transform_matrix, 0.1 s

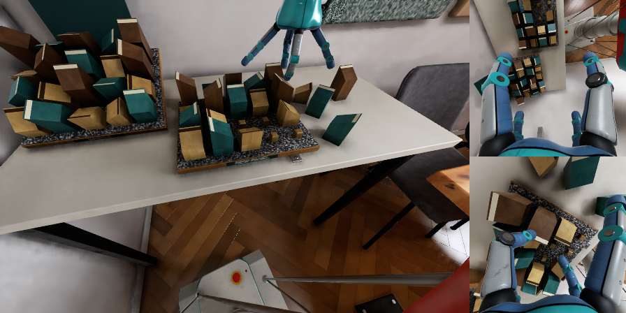R 458 -288 136, 0 0 -100, -88 47 -1, 52, tips 0 -33 123, 95 0 109, 0 33 123, -95 0 109. L 448 14 516, 0 0 -100, -89 -45 0, 126, tips 0 73 123, 73 0 123, 0 -73 123, -73 0 123. Base. Head -23 50. Camera 147 -30 282, 59 -25 -77, -39 -92 0
right matrix: -0.468 -0.884 0.005 0.458 -0.884 0.468 -0.005 -0.288 0.002 -0.007 -1.000 0.136; gripper: 0.052; thumb: 0.000 -0.033 0.123; index: 0.095 0.000 0.109; middle: 0.000 0.033 0.123; ring: -0.095 0.000 0.109
left matrix: 0.451 -0.892 0.001 0.448 -0.892 -0.451 -0.002 0.014 0.002 0.000 -1.000 0.516; gripper: 0.126; thumb: 0.000 0.073 0.123; index: 0.073 0.000 0.123; middle: 0.000 -0.073 0.123; ring: -0.073 0.000 0.123
base: 0.000 0.000 0.000
head: -0.397 0.871

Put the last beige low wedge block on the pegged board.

right matrix: -0.551 -0.835 0.008 0.480 -0.835 0.551 -0.006 -0.349 0.001 -0.010 -1.000 0.136; thumb: 0.000 -0.032 0.123; index: 0.096 0.000 0.109; ring: -0.096 0.000 0.108
left matrix: 0.453 -0.891 0.000 0.449 -0.891 -0.453 -0.001 0.014 0.001 0.000 -1.000 0.516
head: -0.396 0.870
